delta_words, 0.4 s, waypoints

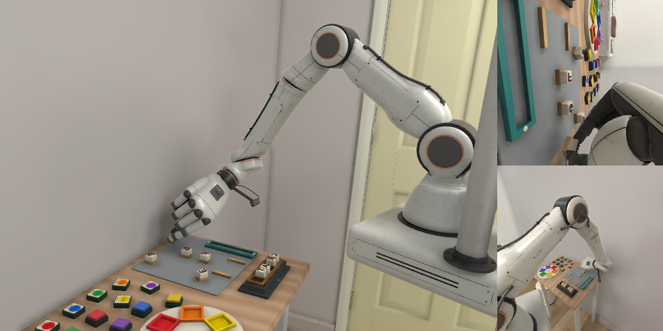R -177 476 1085, -74 67 5, -7 0 -100, 4, tips 21 48 176, 22 86 178, 10 62 91, -14 59 81, -31 59 73. Base. Camera 1326, 1 24 97, 100 -6 0

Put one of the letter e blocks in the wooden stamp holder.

R right 22 up 27 near 11 ccw 8 close 4t501507498i501494498m500501498r499503498l501500500 B500500500
